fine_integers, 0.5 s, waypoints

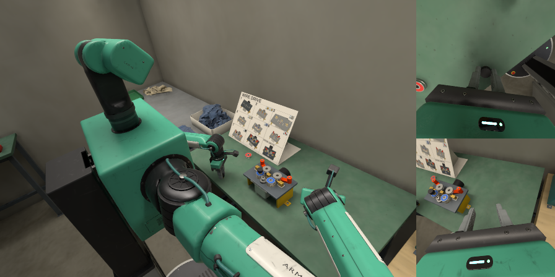R 490 -302 219, 63 39 -67, 52 -85 -1, 50. L 408 191 24, 0 0 -100, -83 -56 0, 24. Base. Camera -4 -575 851, 37 74 -56, 82 -54 -18
48966,-30180,21887,-25848,-7236,-11352,4984,40786,19100,2385,27771,-14682,3,2393,0,0,0

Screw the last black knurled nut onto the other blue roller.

48962,-30179,21889,-25847,-7236,-11353,4984,41280,17877,7584,28574,-13055,5,1393,-1,6,-1
